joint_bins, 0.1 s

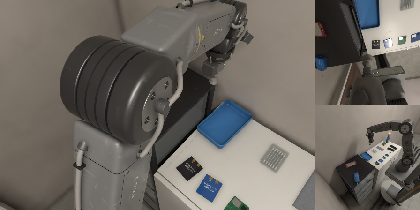R joints -16 17 -4 96 1 67 11, 517 100 1108, 0 0 -100, 0 -100 0, 40. Torso joints 516. Base. Camera 93 -127 1611, 41 45 -79, 68 -73 -6

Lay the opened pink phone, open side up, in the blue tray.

127 128 128 128 128 128 129 255 128 128 130 128
